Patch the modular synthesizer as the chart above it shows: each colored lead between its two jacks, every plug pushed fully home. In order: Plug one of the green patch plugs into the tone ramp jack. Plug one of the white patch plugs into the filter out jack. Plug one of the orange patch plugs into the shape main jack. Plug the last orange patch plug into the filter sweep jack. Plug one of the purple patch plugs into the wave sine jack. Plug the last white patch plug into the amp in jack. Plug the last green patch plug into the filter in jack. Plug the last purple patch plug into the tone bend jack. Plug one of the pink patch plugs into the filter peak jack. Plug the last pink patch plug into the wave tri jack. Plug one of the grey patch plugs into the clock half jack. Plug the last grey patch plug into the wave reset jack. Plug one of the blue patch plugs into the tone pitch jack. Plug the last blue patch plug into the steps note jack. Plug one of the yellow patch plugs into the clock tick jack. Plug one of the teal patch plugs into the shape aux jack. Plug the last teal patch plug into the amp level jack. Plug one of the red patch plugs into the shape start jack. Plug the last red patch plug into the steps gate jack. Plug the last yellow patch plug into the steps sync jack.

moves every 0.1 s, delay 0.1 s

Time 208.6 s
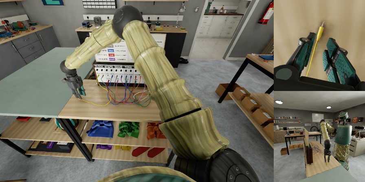C541 R394645405500600500539500592028e492523373 E463540

hold
R498508498500501500491
R497515497
R497518497500501500500
R499515499
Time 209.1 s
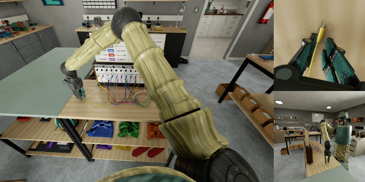C541 R394649405500600500540500592019e489526373 E463540

R500510499
R500505499
R499503500
hold
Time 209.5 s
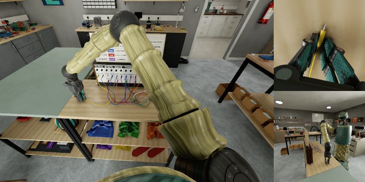C541 R393653405500600500541500591019e488527373 E463540

hold
R500503500500500500481
hold
hold
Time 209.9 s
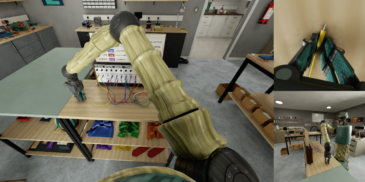C541 R394653405500600499541500591014e488527373 E463540

hold
R499502499
hold
R500491499500501500500
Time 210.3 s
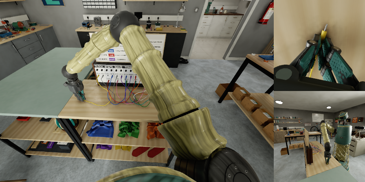C541 R393653405500600500541500591008e488527373 E463540

R501472498500503500500e510484497
R503454498500509500500e513473492
R504446498500517500500e511467487
R506449500500522500500e511467486
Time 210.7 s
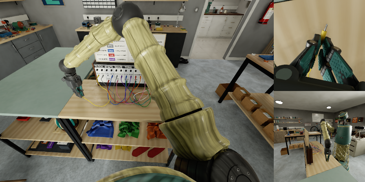C541 R394637404500600500553500585008e492517370 E463540

R510457503500523500500e512471487
R518466508499523500500
R526474513499523500500
R533483517500524500500
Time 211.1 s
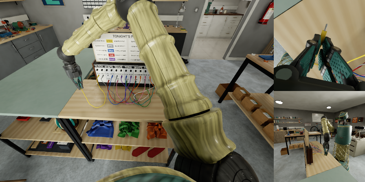C541 R402621407499600500579501562008e500505365 E463540

R540492521500527499500
R548497526500530499500e525487500
R554500530500534500500e528489501
R555504532500532500500e526493502
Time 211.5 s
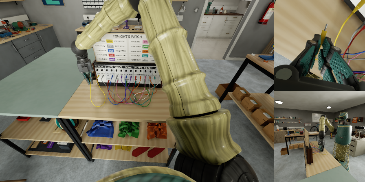C541 R422619419500600500598500521008e510499364 E463540

R549507531500525500500
R536513527500515499500
R522517524500507499500
R510516517
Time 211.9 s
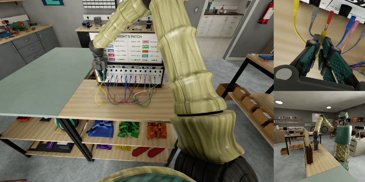C541 R438624431500600500600500495008e517501367 E463540

R503509508
hold
R500499499
hold
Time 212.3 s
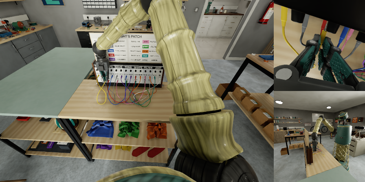C541 R439626433500600500600500495008e517503369 E463540

hold
hold
hold
R499499501
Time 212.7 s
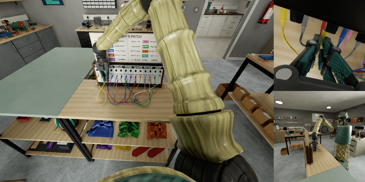C541 R439627433500600500600500496008e517503369 E463540

R498499505
R499500506
R500500506
R500500506
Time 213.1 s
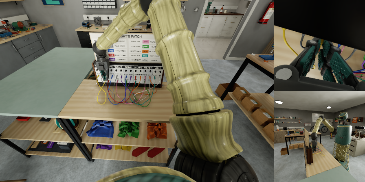C541 R439627435500600500600500496008e516504369 E463540

R500499506
R499500505
hold
hold
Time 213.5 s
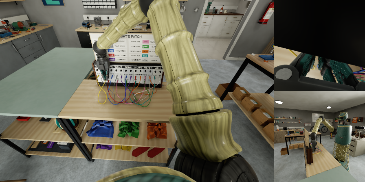C541 R439627437500600500600500495008e516505370 E463540

hold
R500500505
R500500508
R500500509
R500500509
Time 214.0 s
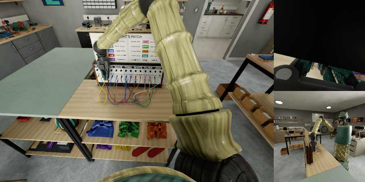C541 R439626438501600499600499495008e516506371 E463540

hold
hold
hold
R500501507
R500501508
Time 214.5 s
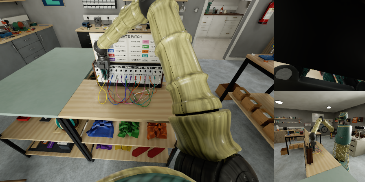C541 R439626439500600499600499495008e516506372 E463540

R500501508
Re503502502
hold
hold
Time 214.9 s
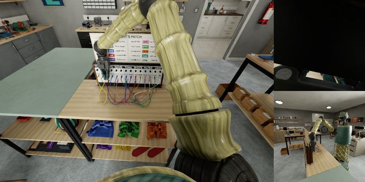C541 R439627439501600499600499495008e516507372 E463540

R500500504502500501520
R500498499
R499487492501500500500
R499473485
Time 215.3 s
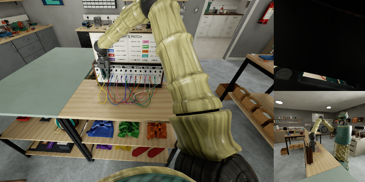C541 R439626438500600500600500495028e517505370 E463540

R498463481
R499464480e511477485
R500478488
hold
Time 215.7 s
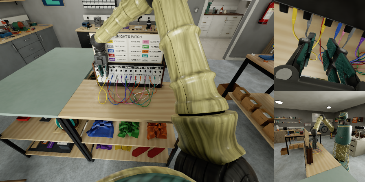C541 R438612432500600501600500495028e521496365 E463540

R500501500
hold
hold
hold
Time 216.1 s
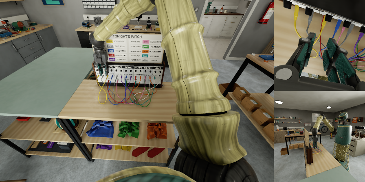C541 R439612431500600500600500495028e521496364 E463540

R513486487500500500540
R526474474500500500540
R532466467500500500540
R529469468500500500540e534474477
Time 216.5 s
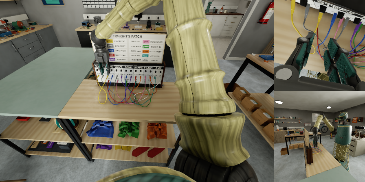C541 R446605424500600500600500495054e530486357 E463540

R522477476500500500540
R517484484499500499529
R510490491
hold
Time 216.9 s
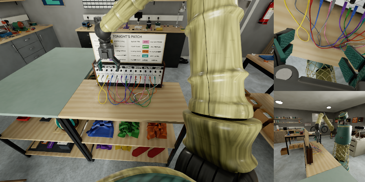C541 R455595415500600501600500495112e539480350 E463540

R499500499
R499501500
hold
hold
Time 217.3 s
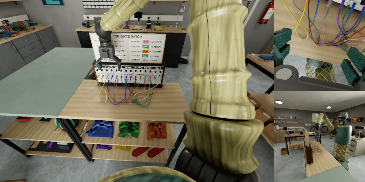C541 R455595415500600500600500495112e539480350 E463540

hold
hold
hold
hold
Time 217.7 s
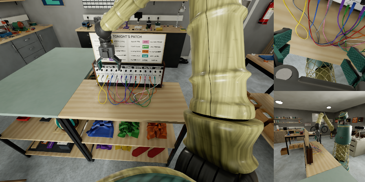C541 R455595415500600500600500495112e539480351 E463540

hold
hold
hold
hold
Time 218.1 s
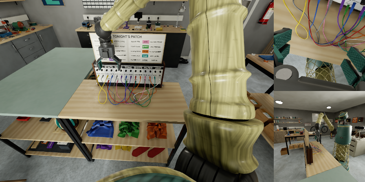C541 R455595415500600500600500495112e539480351 E463540

hold
hold
hold
hold
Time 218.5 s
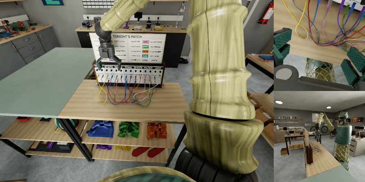C541 R455595415500600500600500495112e539480351 E463540

done
